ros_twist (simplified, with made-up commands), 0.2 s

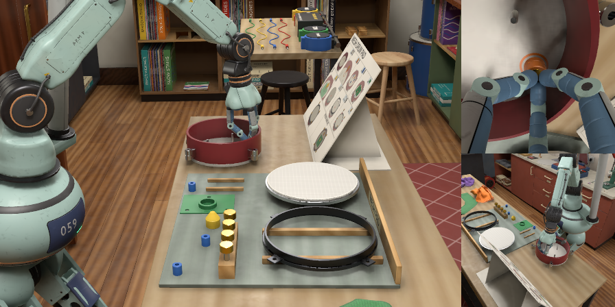R 362 408 901, 11 4 -99, 95 28 12, 4, tips 0 -9 146, 9 5 146, -9 5 147. Base. Camera 938 -1162 1538, -34 86 -38, 93 36 -3

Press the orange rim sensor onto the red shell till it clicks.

twist: {linear: {x: -0.002, y: -0.001, z: -0.030}, angular: {x: 0.00, y: 0.00, z: 0.00}}
gripper: {position: 0.004}
thumb: {thumb_x: 0.000, thumb_y: 0.000, thumb_z: 0.000}
index: {index_x: 0.000, index_y: 0.000, index_z: 0.000}
middle: {middle_x: 0.000, middle_y: 0.000, middle_z: 0.000}
cmd_vel: {linear: {x: 0.000, y: 0.000}, angular: {z: 0.00}}
